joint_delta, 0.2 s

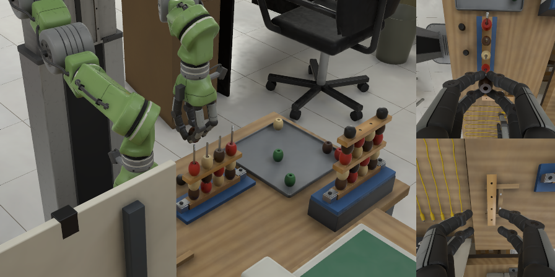R joints 9 3 52 41 140 117 41, 553 -273 130, 0 0 -100, -1 100 0, 45, tips 18 -30 147, 18 31 146, -18 31 146, -18 -31 146. L joints -33 2 57 51 55 -142 -91, 471 -58 216, 0 1 -100, 100 1 0, 1, tips 18 8 146, 18 -8 146, -18 -8 147, -18 8 146. Torso joints 839. Base. Camera 1361 -854 1019, -60 57 -57, 67 74 3

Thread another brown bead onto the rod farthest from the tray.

R500500500500500500500501i500500500m500500500r500500500 L500498495506495509495501t500500500i500500500m500501500r500500501 B500500500
